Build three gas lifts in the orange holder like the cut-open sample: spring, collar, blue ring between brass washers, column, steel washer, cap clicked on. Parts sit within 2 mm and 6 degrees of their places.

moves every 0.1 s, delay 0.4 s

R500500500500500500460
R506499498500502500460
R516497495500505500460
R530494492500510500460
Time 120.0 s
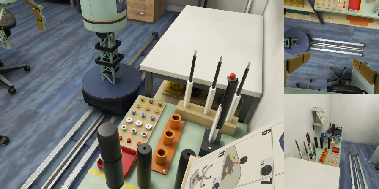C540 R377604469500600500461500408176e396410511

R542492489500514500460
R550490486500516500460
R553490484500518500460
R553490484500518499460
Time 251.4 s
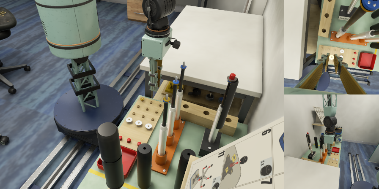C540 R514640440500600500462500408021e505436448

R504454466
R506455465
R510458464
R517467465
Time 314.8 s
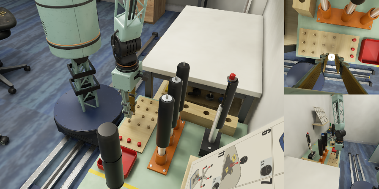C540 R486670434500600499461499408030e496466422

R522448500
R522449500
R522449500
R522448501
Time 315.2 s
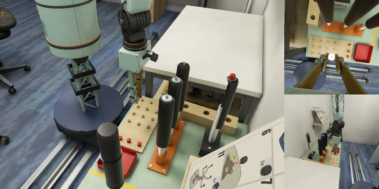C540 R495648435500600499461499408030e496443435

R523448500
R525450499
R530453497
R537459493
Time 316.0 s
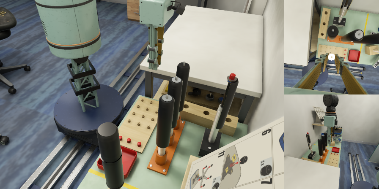C540 R515605435500600500461500408030e490408464

R524502491
R512502495
hold
hold
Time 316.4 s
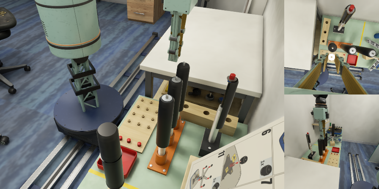C540 R534598428498600501461500408030e495410467

hold
R500505500
R500509500
R501512500
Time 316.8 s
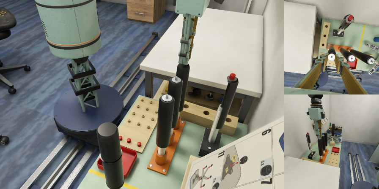C540 R538599427500600500461500408030e496411466

R501510500
R500506500
hold
hold
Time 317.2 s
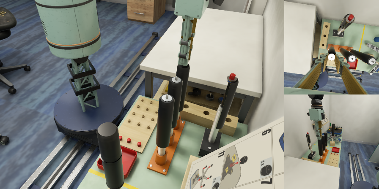C540 R538602427500600500461500408030e497413465

hold
hold
R500500500500500500511
hold
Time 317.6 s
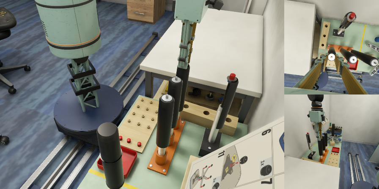C540 R538603427500600500461500408030e498414464

hold
hold
R498500501
R489500505
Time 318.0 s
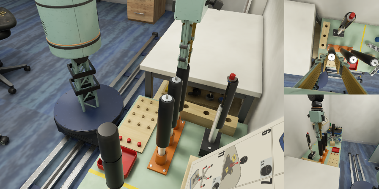C540 R538603427500600500461500408034e498414464

R477501508
R464507508
R458516503
R460529493
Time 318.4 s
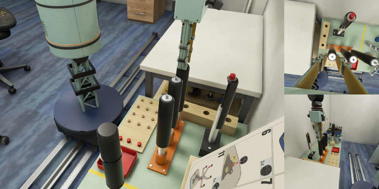C540 R537603428500600500461500408041e497413465

R468539484
R475545477
R479545474
R480546474
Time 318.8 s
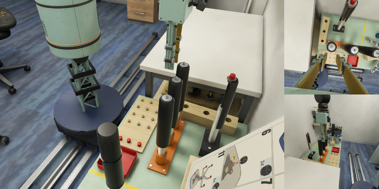C540 R522608430501600500461500408041e492414458

R480546474
R480546473
R481546474
R482548476
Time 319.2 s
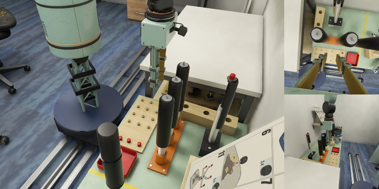C540 R510630419500600501461501408041e492431441

R483550477
R485551481
R488553484
R492551488
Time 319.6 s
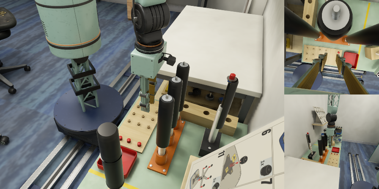C540 R503647409500600502461502408041e489449426

R495547492
R498535496
R500522498
R500509500
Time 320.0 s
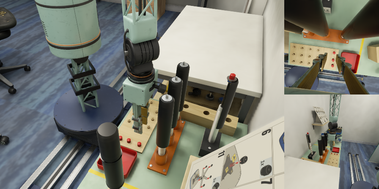C540 R497669402499600502461501408041e488470415

hold
hold
R500500500
R500501500500500500488
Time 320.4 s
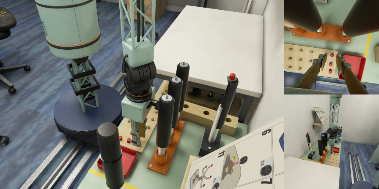C540 R496682400499600501461501408041e489481412

R500504500
R500510500
R499513499
R499513499
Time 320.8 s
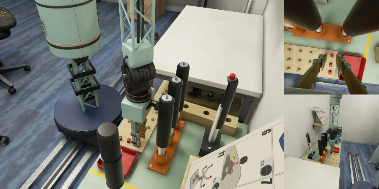C540 R496682400500600500461500408041e489481412

R500508499
hold
hold
R500500500499500500471
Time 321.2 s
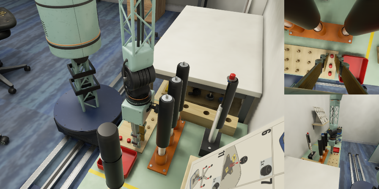C540 R496687400500600501461500408029e490485410

hold
R500500500500500500500
hold
hold
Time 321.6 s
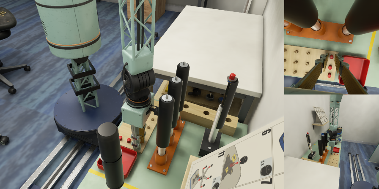C540 R496688400500600500461500408029e490486410

R500493500
R500484500
R500470500
R500460499
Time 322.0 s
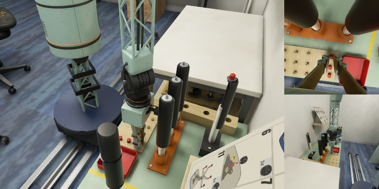C540 R496688400500600500461500408016e490486410

R500452500
R501449499
R501448499
R501447498
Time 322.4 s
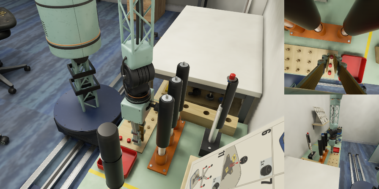C540 R496679400500600499461499408016e488475413

R501447497
R502447496
R503447495
R504447494
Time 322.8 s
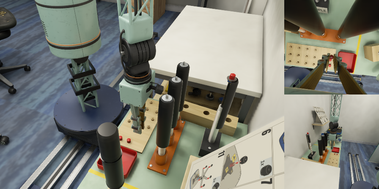C540 R496658399501600499461499408016e484454420

R505448492
R506449490
R508449487
R511450484
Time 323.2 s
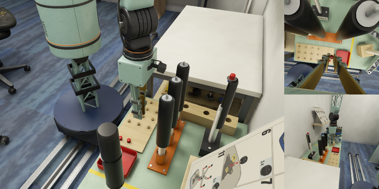C540 R497635398501600499461499408016e479435429

R516454482
R522458479
R529469478
R535483478
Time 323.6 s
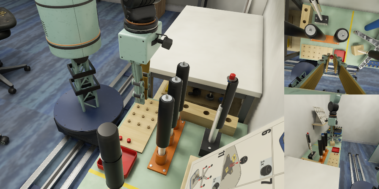C540 R500611392500600500461500408016e474420438

R532495483
R524502489
R513503494
R505502497
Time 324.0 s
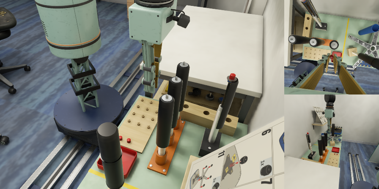C540 R510597385500600500461500408016e475417442

hold
hold
R500504500
R500508500
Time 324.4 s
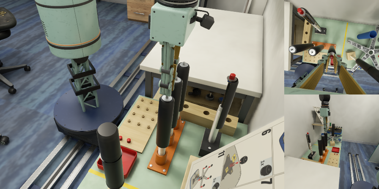C540 R518598381499600500461500408016e479420442

R500511500
R500511500
R500510500
R500508500
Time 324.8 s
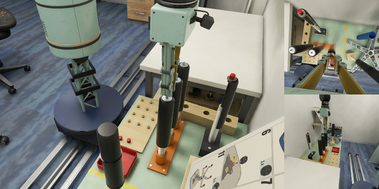C540 R518598381500600500461500408016e479421441

R500508500
R500509500
hold
hold
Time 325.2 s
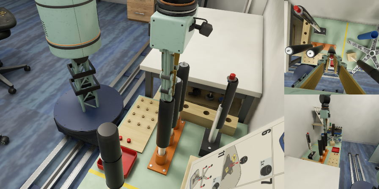C540 R518602381500600500461500408016e480423440

R500506500
R500503500
R500501500
R500499500
R500498500
hold
